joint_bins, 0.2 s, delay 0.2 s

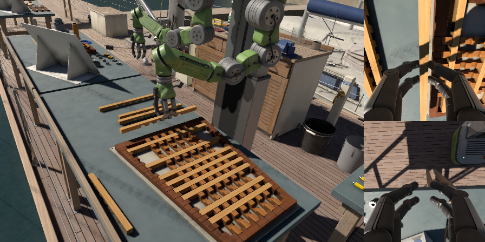R joints 72 -11 70 51 123 144 -39, 215 -608 85, 0 0 -100, 0 100 0, 23, tips 18 -19 146, 18 19 146, -18 19 146, -18 -19 146. L joints -17 -18 70 58 115 148 44, 464 100 72, -1 8 -100, 1 100 8, 11, tips 18 13 146, 18 -15 146, -18 -14 146, -18 13 145. Torso joints 746. Base. Camera 992 885 633, -53 -67 -52, -81 58 7

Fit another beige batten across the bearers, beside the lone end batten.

128 128 128 128 128 128 128 46 128 128 128 128 128 128 128 128 128 128 128 128 148 126 125 130 131 119 115 1 128 128 128 128 128 128 128 128 128 128 128 128 128 128 128 128
